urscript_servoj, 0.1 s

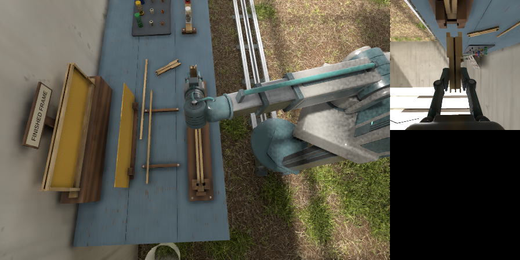R joints -41 93 83 76 -64 -102 91, 615 227 181, 44 -79 -44, 87 49 -3, 25. Torso joints 615. Base. Camera 408 602 792, 16 -28 -95, -90 -45 -2
servoj([-0.7175, 1.6287, 0.083, 0.076, -1.1178, -1.7864, 1.5840])
rq_move(189)
set_torso([0.615])
set_base([0.000, 0.000, 0.0000])

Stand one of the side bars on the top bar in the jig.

servoj([-0.7043, 1.6011, 0.078, 0.072, -1.1260, -1.7674, 1.6121])
rq_move(255)
set_base([0.000, 0.000, 0.0001])
